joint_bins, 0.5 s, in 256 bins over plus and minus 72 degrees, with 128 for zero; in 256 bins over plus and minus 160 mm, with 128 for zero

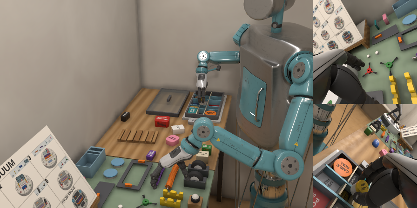R joints -45 36 48 112 93 -83 -85, 178 -454 862, 0 0 -100, 47 88 0, 22, tips 15 27 124, 24 64 125, 6 63 125. L joints 27 25 -19 107 17 -84 24, 523 239 907, 0 0 -100, -100 0 0, 96, tips 15 12 123, 21 -106 124, 4 -106 125. Torso joints 344. Base. Camera 758 1203 1668, -18 -89 -43, -98 21 -3

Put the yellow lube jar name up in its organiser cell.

128 125 128 126 128 129 122 19 128 128 128 128 128 128 128 128 128 128 128 128 128 128 128 128 255 128 128 128 128 128 128 128 128 128 128 128 128 128
